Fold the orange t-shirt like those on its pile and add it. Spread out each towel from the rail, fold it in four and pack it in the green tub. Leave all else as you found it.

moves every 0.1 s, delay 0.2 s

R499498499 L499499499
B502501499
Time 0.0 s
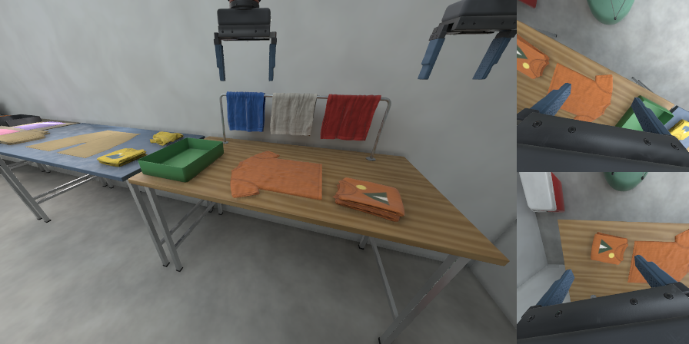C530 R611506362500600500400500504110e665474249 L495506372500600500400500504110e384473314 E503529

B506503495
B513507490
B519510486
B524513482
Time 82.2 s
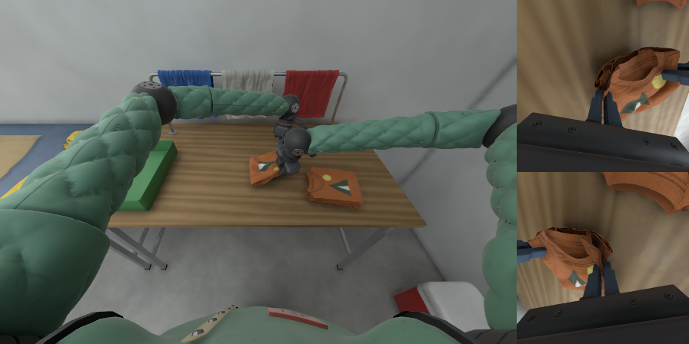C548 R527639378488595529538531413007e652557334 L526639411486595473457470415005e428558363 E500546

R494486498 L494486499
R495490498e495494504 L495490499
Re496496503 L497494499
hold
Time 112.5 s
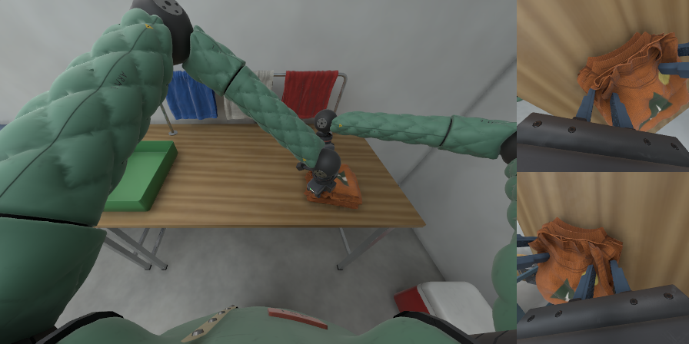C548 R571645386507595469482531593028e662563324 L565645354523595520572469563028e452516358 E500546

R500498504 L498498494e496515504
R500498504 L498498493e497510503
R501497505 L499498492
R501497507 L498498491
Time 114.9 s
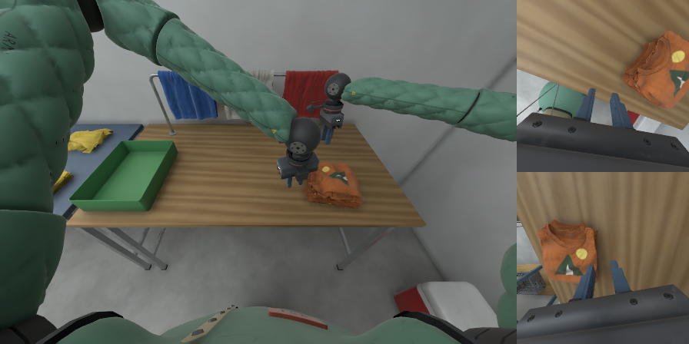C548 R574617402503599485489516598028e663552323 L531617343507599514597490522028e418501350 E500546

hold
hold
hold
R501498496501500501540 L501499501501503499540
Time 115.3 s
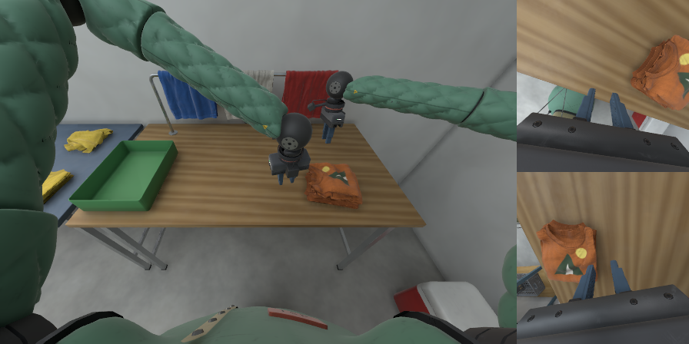C548 R574616402503599486489514598028e664552322 L526616344504599513598493519028e415499348 E500546

R504498493501501502540 L503499505501508498540
R507499491502503503540 L506499508501512498540
R509499489502503504500 L508499510502515498540
R509500488502503505500 L510500510502516497540
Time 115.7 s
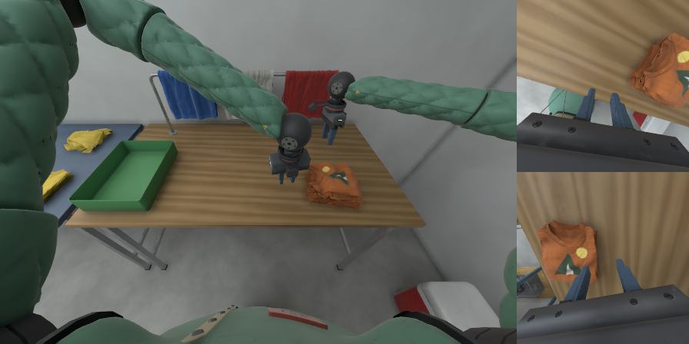C548 R575616401502599487490513599058e666552320 L527616345506599513599492513028e414500348 E500546

R509500488503504505500 L510500510502516497528
R508500489503503505500e511503485 L509500511502516497500e498512505
R507500489502503505500 L508500510502517497500
R507500488502503504500 L509501510502516497500
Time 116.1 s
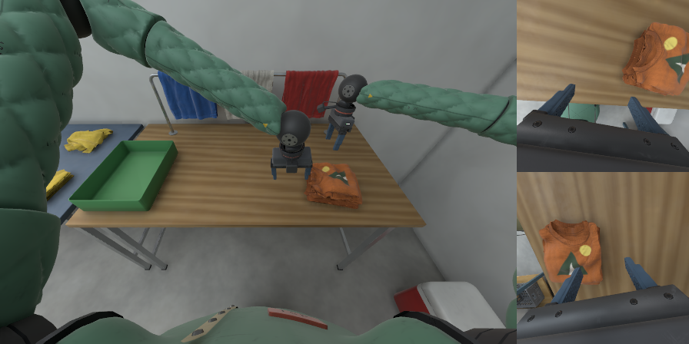C548 R580617397494599491494509599077e672554312 L531617350513598514599489490096e412504350 E500546

R506501488502503504500 L510502510502516497500
R506501489502503505500 L509502509502516497500
R505501489502504505500 L509501508502516497500
R504501489503504505500 L510502508502517497500e502515506
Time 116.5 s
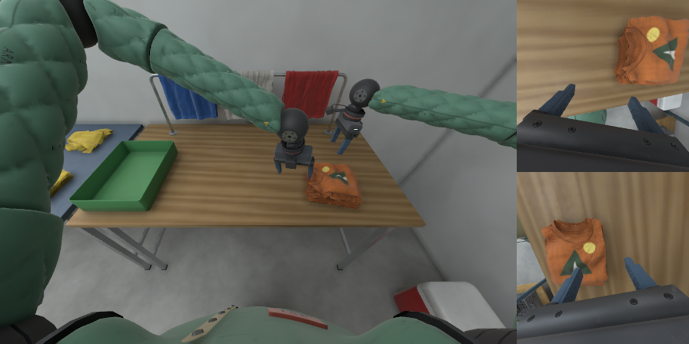C548 R583618392487599495498505600077e678555304 L535618355520597512592485465096e411508351 E500546

R502501489503503505500 L510502508502516497500
R501501489502503505500 L510501508502516497500
R500502489502503504500 L509502507502516497500
R499502489502502504500 L510502507503516497500
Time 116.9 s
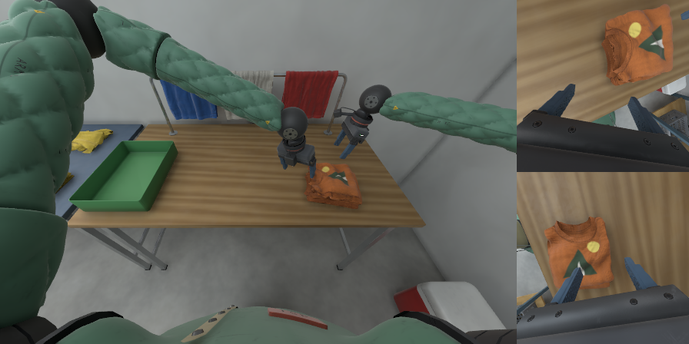C548 R585619388479598499503502600077e683557296 L540619359527596509580483442096e410513353 E500546

R499502489501502505500 L511502507504515497500
R498503488500502505500 L512503507504515496500
R498503487500501504500 L513503508505516496500
R497504487501501504500 L513504507505515496500e508518506
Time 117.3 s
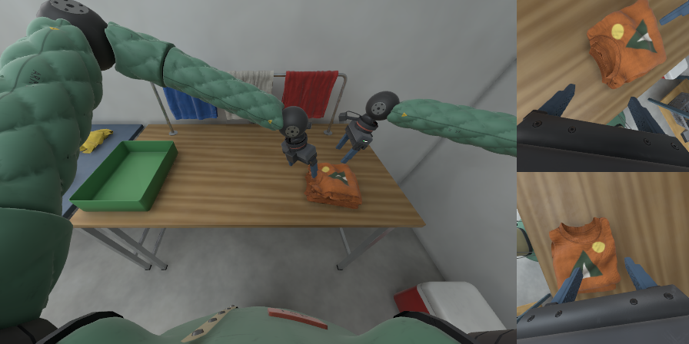C548 R585621383472596502507500600077e686558289 L545621363532594506563483424096e410520355 E500546

R497504486501501505500 L514504507505515496500e509518506
R497504486501501505500 L514504507504515496500e508520506
R496505487500501504500 L514505507504516496500e509524507
R497505488500502504500 L512506507505516496500
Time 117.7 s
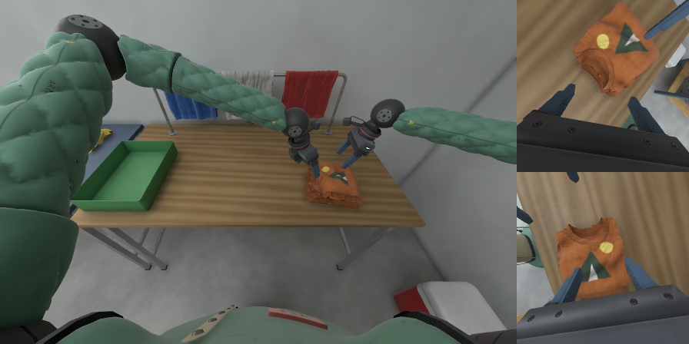C548 R585623379467594504509499600077e689559283 L550623366538592504545486412096e412525357 E500546

R497505489501502505500 L512506506505515496500
R496506489501501505500 L511506505505515496500
R497505490501501505500 L510506504505516496500
R498505493500502504500 L508507503504515496500
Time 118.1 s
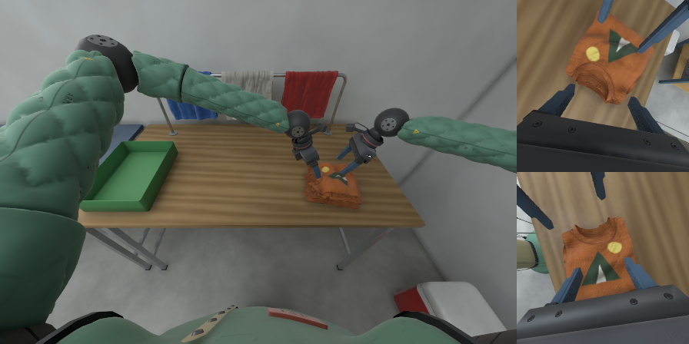C548 R584626373459591505512499599077e691561278 L557626371544590500519491402096e414534359 E500546

R498506494500501504500 L506508502504515496500
R498505496501501504500 L503508501504513497500
R498504498501501503500 L501509500503509498500
R499505498 L500510498502505499500
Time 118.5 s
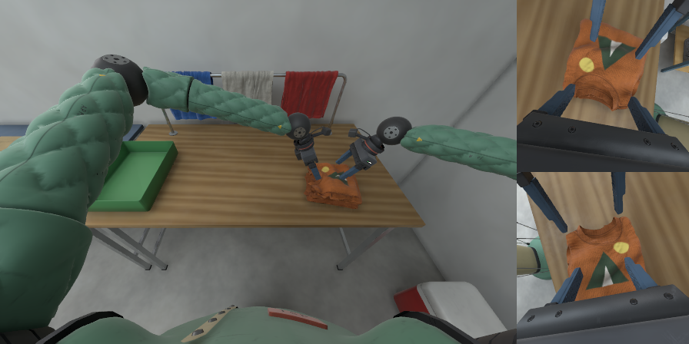C548 R583629370453588506513500599077e692562274 L561630373548587495495497400096e414543361 E500546

R499505498 L500512498
R499504499 L500513499
R499504499 L499514499
R499504499 L499513499e506512501
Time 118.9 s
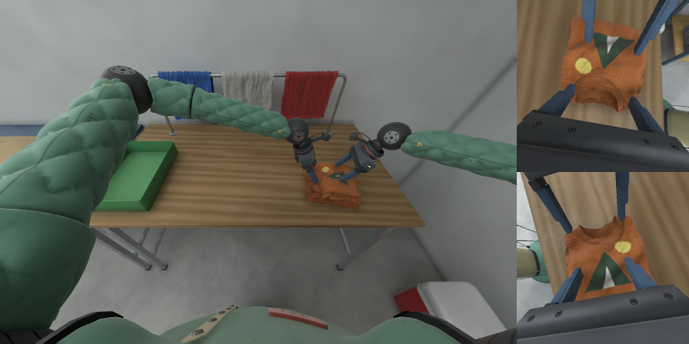C548 R583632369451587507514499599077e693563272 L561635373549587493486500401096e415548361 E500546

R499504499e498502506 L499512499e506511501
R499502499 L499508499e505512502
R499499500500500500500e498497507 L499505500e504508502
R499502498
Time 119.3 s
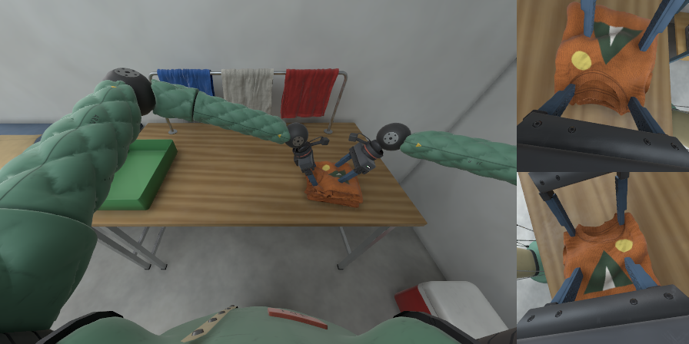C548 R583633369451587507514500599077e693562272 L561640373549587493486500401096e416550361 E500546

hold
hold
hold
hold
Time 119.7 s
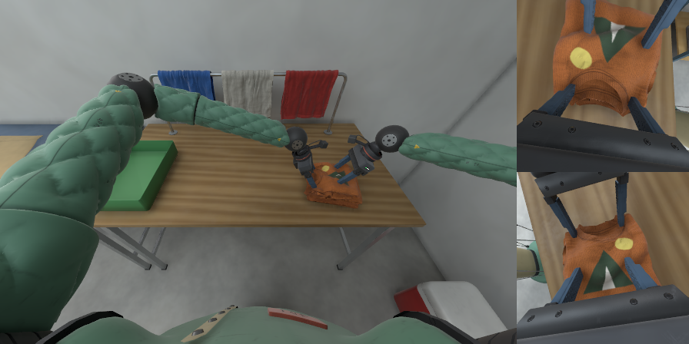C548 R583635370451587507514500599077e692562273 L562643373549587493486500401096e416552361 E500546

L499500499
L499502499
L499503499
L499503499
L499503498
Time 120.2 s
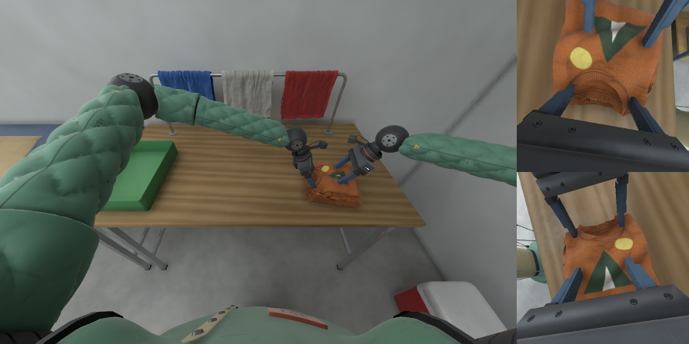C548 R583635370451587507514500599077e692562273 L561644373549587493486500401096e416552361 E500546

L499503498
L499502499
L499502499
L500503499
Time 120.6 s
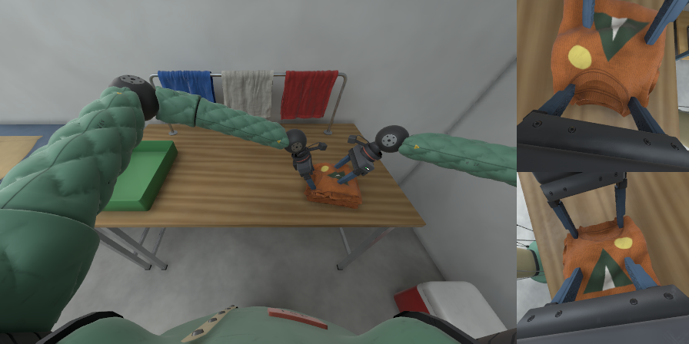C548 R583635370451587507514500599077e692563273 L561646373549587493486500401096e416554362 E500546

L500503499
L499503499
L499503499
L499498499
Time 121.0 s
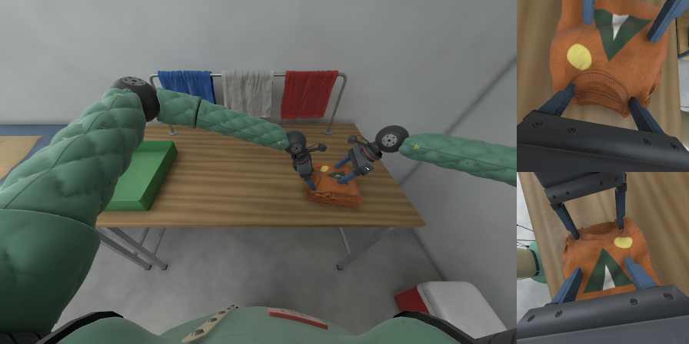C548 R583635370451587507514500599077e692563273 L561647373549587493486500401096e416555362 E500546

hold
L500498499
hold
hold
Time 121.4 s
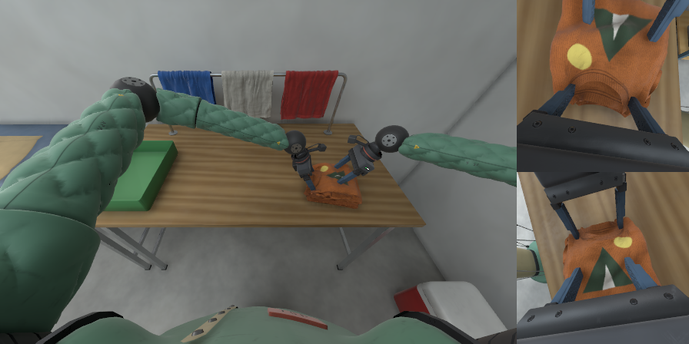C548 R583635370451587507514500599077e692563273 L561647373549587493486500401096e416555362 E500546

hold
R499503499
R499508499
R500513499
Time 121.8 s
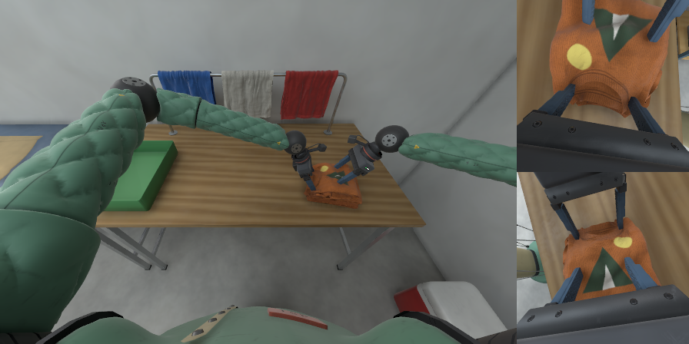C548 R583635370451587507514500599077e692563273 L561647373549587493486500401096e416555362 E500546

R501513499
R502509498
R504505497
R507502497
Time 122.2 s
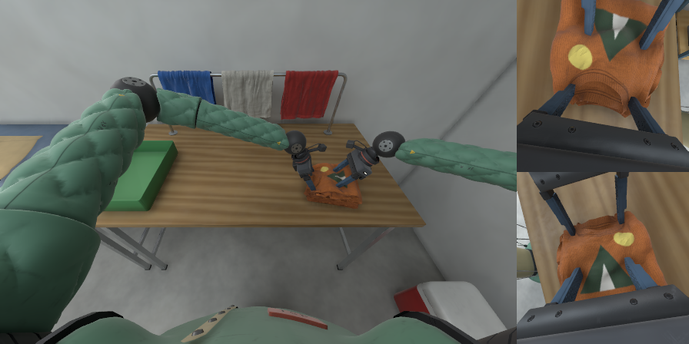C548 R584641369451587507514500599077e692564273 L561647373549587493486500401096e416555362 E500546

R511501497
R514500497
R515499497
R514500497
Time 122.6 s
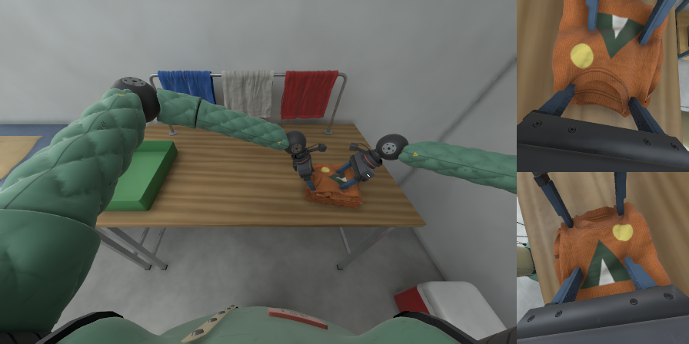C548 R588643369451587507514500599077e693564271 L561647373549587493486500401096e416555362 E500546

R513501497
R512501497
R512500497
R513500497
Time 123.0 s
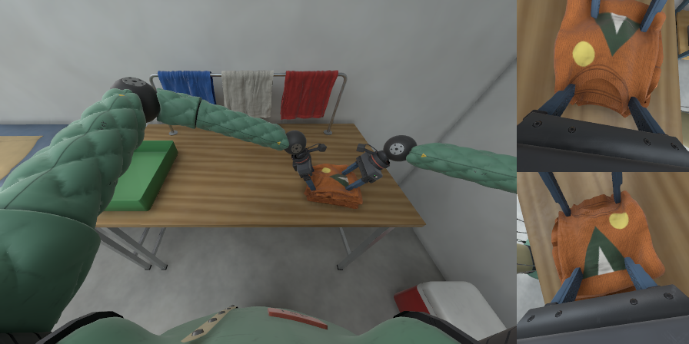C548 R594643368451587507514500599077e694564266 L561647373549587493486500401096e416555362 E500546

R513500497
R513499497
R514498497
R513495497
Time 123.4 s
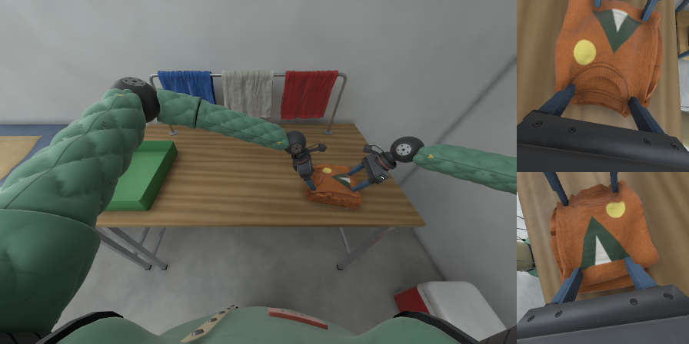C548 R600644367451587507514500599077e695563262 L561647373549587493486500401096e416555362 E500546

R510492497
R504487499
R500482501
R499477502
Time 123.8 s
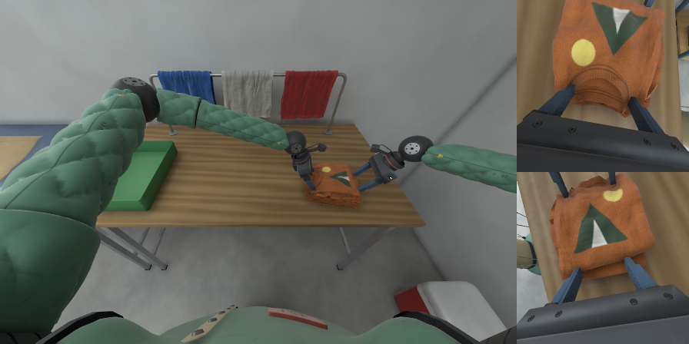C548 R605642366451587507514500599077e696562258 L561647373549587493486500401096e416555362 E500546

R498476502
R498479502
R498484502
R498490500
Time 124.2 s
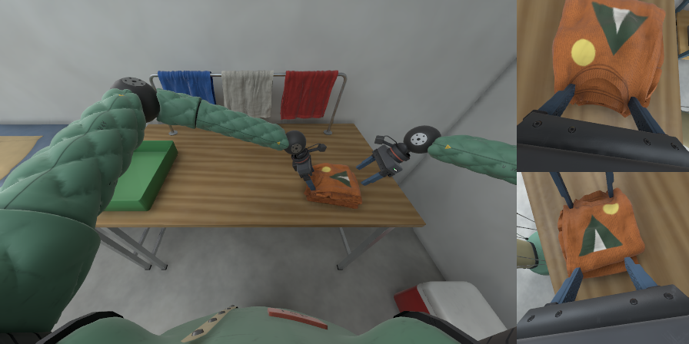C548 R605633368451587507514500599077e697561257 L561647373549587493486500401096e416555362 E500546

hold
R499498499
hold
hold
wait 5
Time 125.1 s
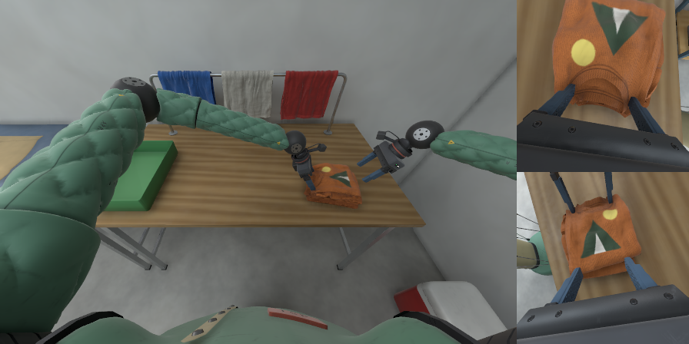C548 R605630368451587507514500599077e697560257 L561647373549587493486500401096e416555362 E500546

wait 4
R500495503500500500492 L499493499500500500492
R500492508 L498486499
R500489513e497499517 L496479500
R501487517500500500492e496498520 L493475500500500499492
R501485520501501501500 L491473501500499498500
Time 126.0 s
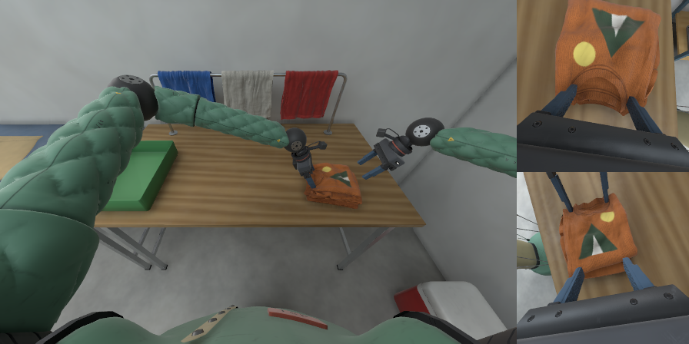C548 R605628370451587507514500599071e696560259 L561644373549587493486500401090e415553362 E500546

R501485522501502502492 L489473504500496498492
R502484526502505505500 L485472509500492495500
R502483529503508508492 L481472516501489493492
R502483532503508509500 L475471524501487492500e470494491
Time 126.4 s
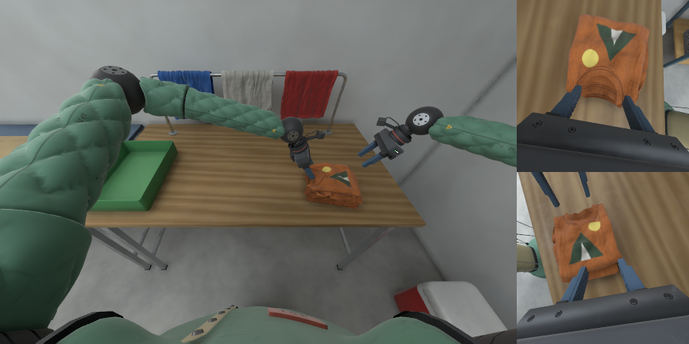C548 R606622380449585509516500599055e695559264 L557632375552585495490500400074e410548360 E500546

R502483535503508510494 L472470530500487491492e467495489
R502485536503509510500 L471474535500487491500e469501489
R502487537503509509500 L472478537501486492492
R501488537504508509500 L476483538501487492500
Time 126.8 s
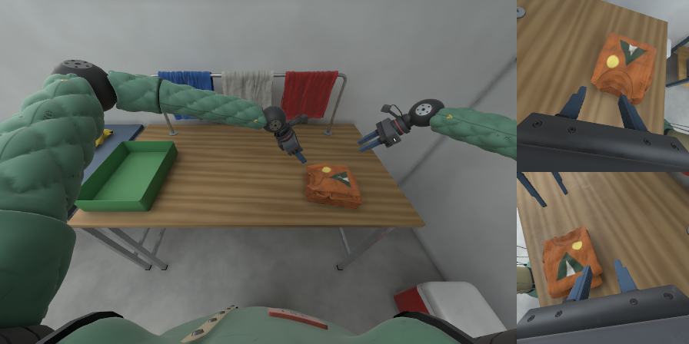C548 R607616395439577519529499596041e694560270 L546621386562578507509501400058e395543355 E500546

R500493536504508509500 L480490537501487492492
R499497535504508508500 L484495536503488492500e492509497
R498497536505508507500e491507524 L486496537504488491500
R498497535505508506500e490506525 L488499535505489492500
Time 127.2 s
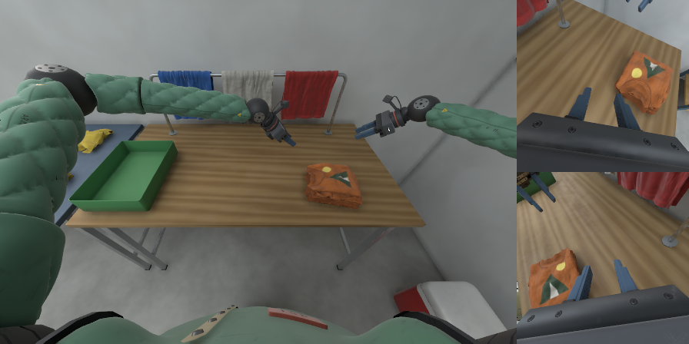C548 R608613412432567530540500591041e692562276 L536615403568570521529500404042e384545350 E500546

R497498536505508507500 L487500538505489492500
R496500536505507507500 L489500538505489492500
R495501537505507506500 L490501540505489491497
R495501537506508506500 L491501541505489491500e505538502
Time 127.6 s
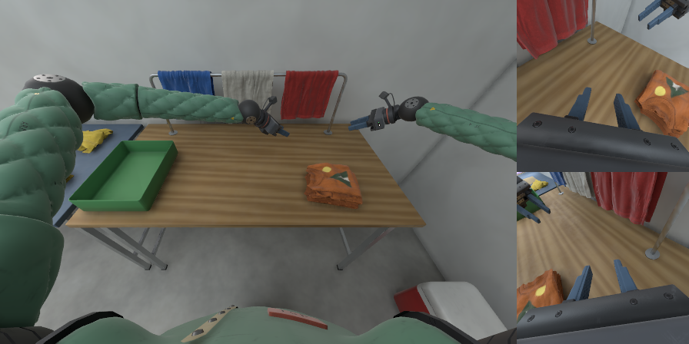C548 R607612428429557542551499586041e688564284 L531615420571560537545502411042e380549348 E500546

R495502537506508507500 L491502543506489492500
R494503536505508507500 L493502543506489492500
R493505537505508507500e480519531 L494504544505489492500e516551501
R493504533505507506500 L496505541505490492500e520544502
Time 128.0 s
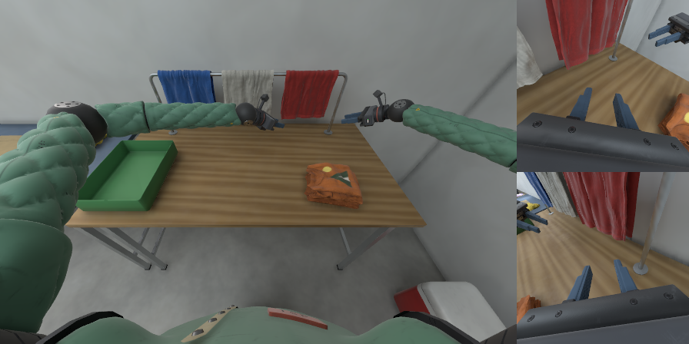C548 R605614445429546554560498580041e683570293 L527616439570547553559503419039e379565347 E500546

R494505529504506505500 L497504536504491493500
R495504521503504503500 L498503526503493495500
R496502514502503502500 L500501518503495496500
R497499506 L500500508
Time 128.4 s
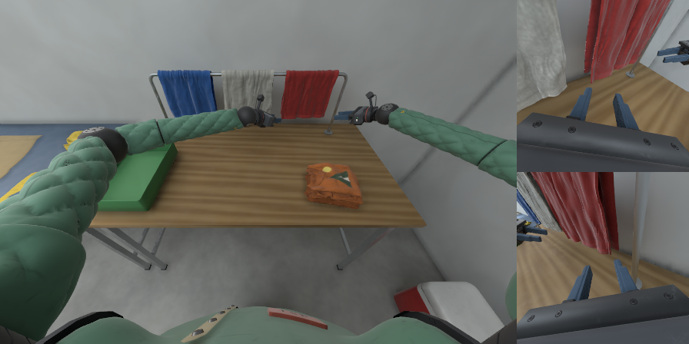C548 R602617459431537563567499574041e677577302 L525619456566537565570500428039e384584347 E500546

R498498501501501501500
hold
hold
hold
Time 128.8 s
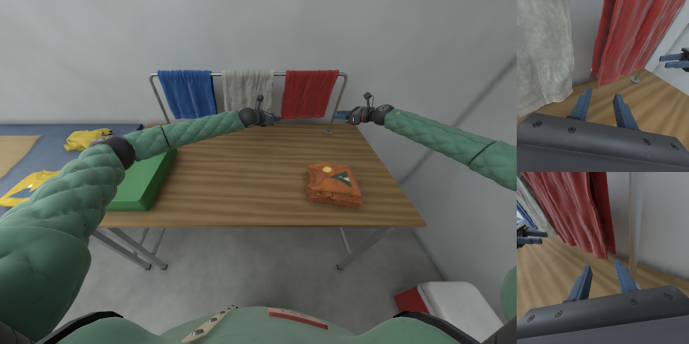C548 R601618462432534565569500572041e675580305 L525619459565534568572500431039e387591346 E500546

R499498499
hold
R499497499 L501498498
hold
R499497499
hold
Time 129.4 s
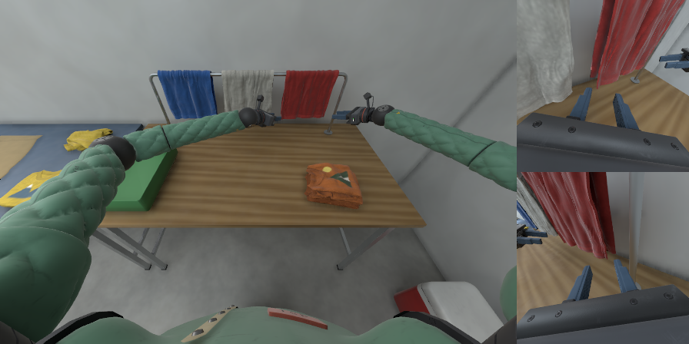C548 R601618462432534565569500572041e675580305 L525619459565534568572500431039e387591346 E500546

hold
R497499502 L502500502
R494501505 L505502506
R491503508 L507504510
R490503510 L508505513
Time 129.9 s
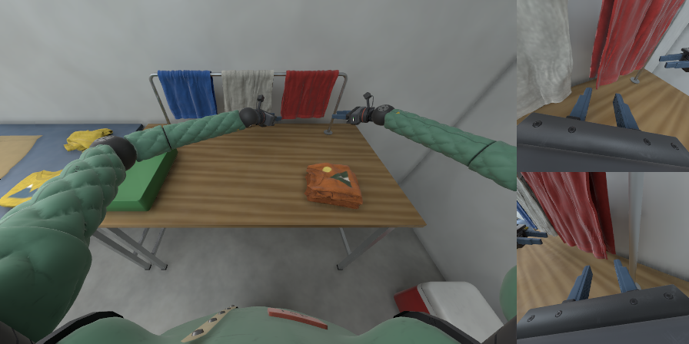C548 R601618463432534565569500572041e674580306 L526619460565534568572500431039e388591347 E500546

R489502511 L510504513
R489502510 L510503511e523493510
R490501508 L508503509e521493509
R490501507 L508503507e521496508
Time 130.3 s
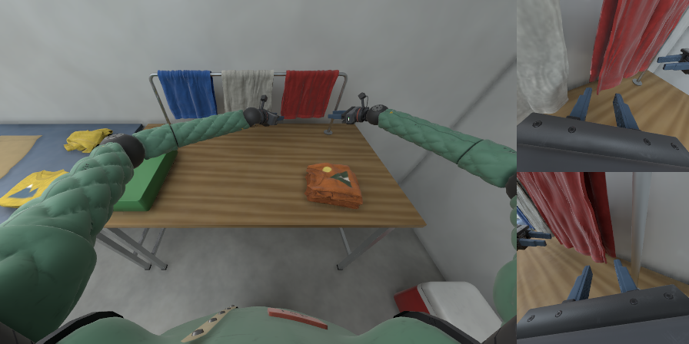C548 R597620467432534565569500573041e670582310 L530622466565534568572500431039e394591349 E500546

R490501506 L508504506e522498508
R490501505 L508504506e521498507
R489500503 L509502503e520499506
R489499501 L509501500e518500505
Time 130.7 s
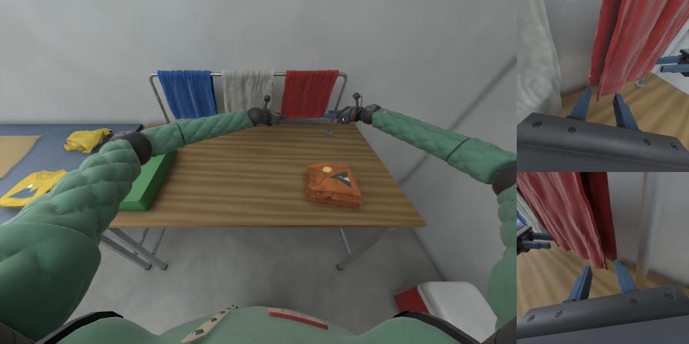C548 R593622471432534565569500572041e667583314 L533624470565534568572500431039e400590352 E500546

R489498499 L510499498e518500505
R490498498 L509499497e517500505
R492497499 L506499498e515498505
R494498499 L504499498e513498504
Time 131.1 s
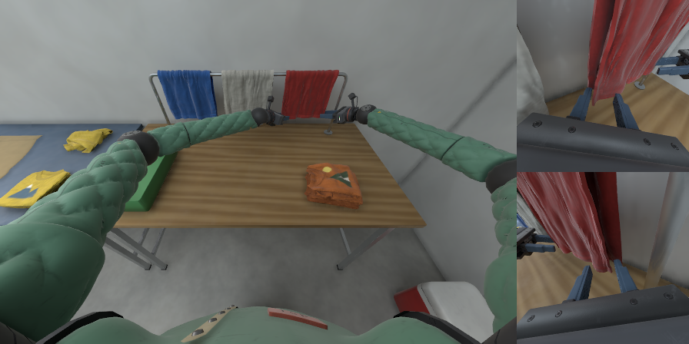C548 R589623472432534565569500573041e665583316 L538625471565534568572500431039e405591353 E500546

Le511497504
hold
hold
hold
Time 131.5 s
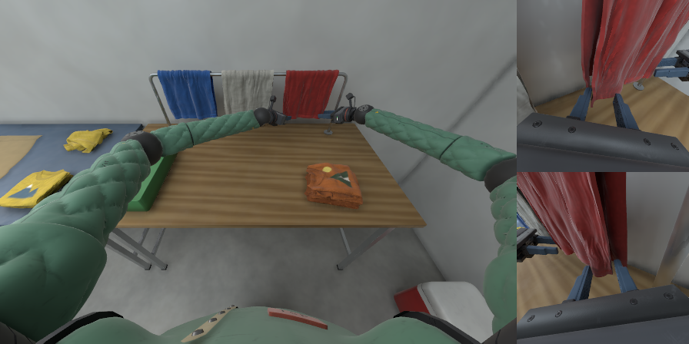C548 R587623472432534565569500572041e665583316 L540625471565534568572500431039e406591353 E500546

hold
hold
L499499498
hold
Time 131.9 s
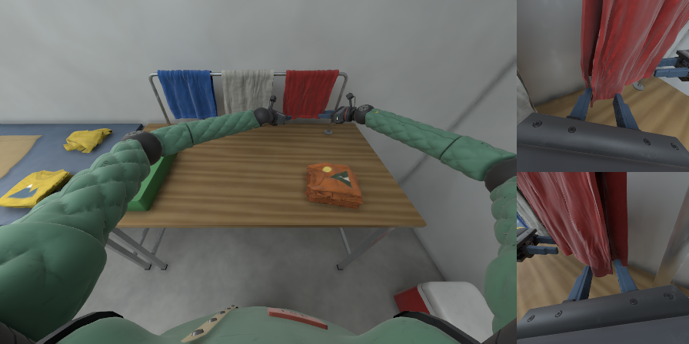C548 R587622472432534565569500572041e665583316 L540625471565534568572500431039e406591353 E500546

hold
hold
hold
R498498500500500499493 L500499499500500500493
